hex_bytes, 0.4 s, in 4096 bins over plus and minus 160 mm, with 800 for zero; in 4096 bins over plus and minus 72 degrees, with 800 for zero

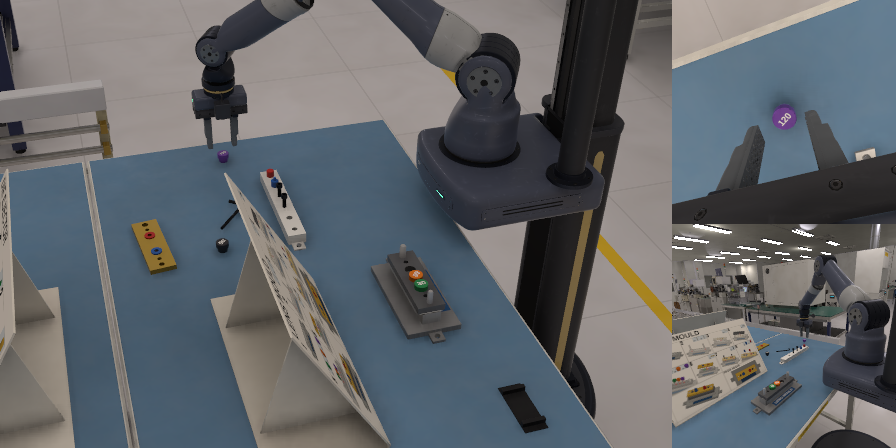R -237 1058 1792, -1 100 0, 96 0 27, 42. Base. Camera 1910, 1 58 81, 100 -1 0

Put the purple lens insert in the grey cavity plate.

7ED8088FD8008008009F0800800800
